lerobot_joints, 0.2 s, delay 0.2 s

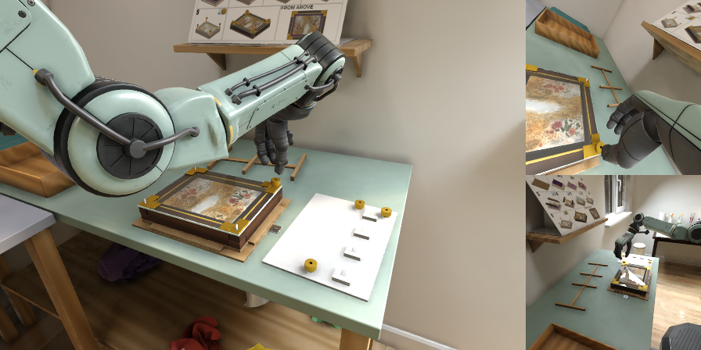R joints -9 27 73 35 -84 -65, 648 222 108, 1 3 -100, 24 97 3, 31, tips 19 31 149, 30 81 150, 8 81 150, -13 48 80. Torso joints 740. Base. Camera 242 -281 411, 53 71 -46, 79 -61 -3
{"j1.pos": -9.3, "j2.pos": 27.3, "j3.pos": 72.9, "j4.pos": 35.2, "j5.pos": -83.7, "j6.pos": -65.3, "grip.pos": 27, "thumb_x.pos": 19.4, "thumb_y.pos": 30.9, "thumb_z.pos": 149.0, "index_x.pos": 30.4, "index_y.pos": 81.0, "index_z.pos": 150.3, "middle_x.pos": 7.9, "middle_y.pos": 81.1, "middle_z.pos": 150.1, "ring_x.pos": -13.4, "ring_y.pos": 48.3, "ring_z.pos": 79.7, "t1.pos": 740.0, "forward.pos": 0.0, "left.pos": 0.0, "turn_left.pos": 0.0}

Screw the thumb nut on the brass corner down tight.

{"j1.pos": -8.9, "j2.pos": 26.8, "j3.pos": 72.5, "j4.pos": 33.9, "j5.pos": -83.6, "j6.pos": -66.1, "grip.pos": 24, "thumb_x.pos": 19.9, "thumb_y.pos": 32.9, "thumb_z.pos": 148.2, "index_x.pos": 30.4, "index_y.pos": 79.7, "index_z.pos": 149.8, "middle_x.pos": 7.9, "middle_y.pos": 79.8, "middle_z.pos": 149.6, "ring_x.pos": -13.4, "ring_y.pos": 48.7, "ring_z.pos": 79.6, "t1.pos": 740.0, "forward.pos": -0.2, "left.pos": 0.0, "turn_left.pos": 0.0}
